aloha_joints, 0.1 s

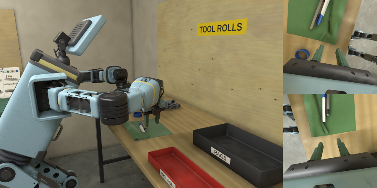R joints 122 65 -88 109 101 -76 -48, 499 -285 98, 9 31 -95, 100 0 9, 45. L joints 114 26 -79 108 89 -85 -10, 461 21 92, 0 -25 -97, -100 2 0, 40. Torso joints 346. Base. Camera 50 -1236 501, 37 90 -24, 92 -39 -2
[1.994, 0.445, -1.380, 1.878, 1.548, -1.484, -0.169, 0.37, 2.130, 1.139, -1.536, 1.911, 1.759, -1.332, -0.829, 0.41, 0.346, 0.000, 0.000, 0.000]

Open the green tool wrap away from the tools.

[2.002, 0.406, -1.403, 1.831, 1.537, -1.508, -0.175, 0.37, 2.132, 1.096, -1.552, 1.905, 1.731, -1.364, -0.786, 0.38, 0.346, 0.000, 0.000, 0.000]
